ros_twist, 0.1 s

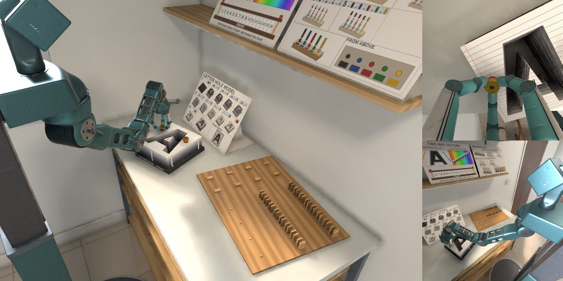R 552 335 949, 0 0 -100, -68 -73 0, 20, tips 0 -19 151, 15 9 151, -16 9 152. Base. Camera -88 -800 1713, 54 64 -55, 77 -64 1

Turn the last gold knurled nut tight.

twist: {linear: {x: 0.000, y: 0.000, z: 0.000}, angular: {x: 0.00, y: 0.00, z: 0.00}}
gripper: {position: 0.015}
thumb: {thumb_x: 0.000, thumb_y: -0.091, thumb_z: 0.040}
index: {index_x: 0.111, index_y: 0.060, index_z: 0.066}
middle: {middle_x: -0.116, middle_y: 0.061, middle_z: 0.066}
cmd_vel: {linear: {x: 0.000, y: 0.000}, angular: {z: 0.00}}
